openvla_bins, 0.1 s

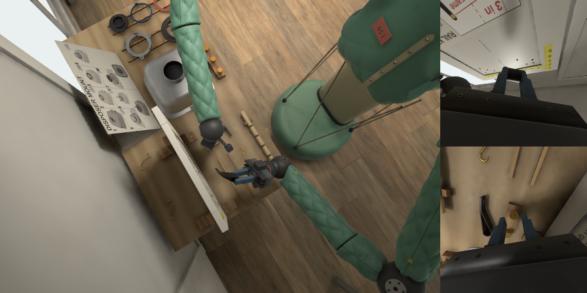R -27 -29 1214, 1 16 99, -49 86 -13, 32. L 52 108 989, -85 14 -52, 50 56 -66, 25. Base. Camera 1261, -1 -16 -99

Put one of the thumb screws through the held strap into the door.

128 129 133 128 128 128 75 128 128 128 128 128 128 0 128 128 128
